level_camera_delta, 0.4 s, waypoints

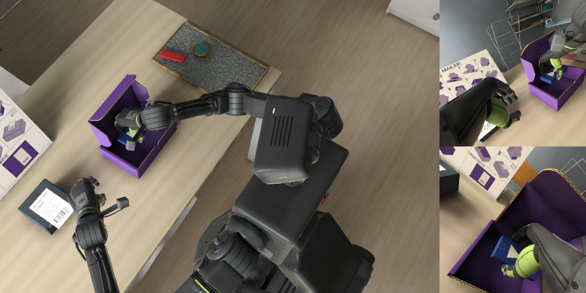R -222 1428 703, 0 100 0, -85 0 53, 50, tips 15 13 124, 21 77 126, 4 78 125, -12 78 122, -27 83 109. L -290 1356 486, 13 91 40, 60 25 -76, 21, tips 15 -29 124, 22 -65 125, 4 -65 125, -13 -65 122, -27 -68 109. Base. Camera 2306, 4 91 42, 100 -4 0

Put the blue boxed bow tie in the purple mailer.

R500518501500500501485t500518497i500490498m500494499r501497499l500500500 L501499501500500500501t500500500i499501500m500500500r500500500l500501500
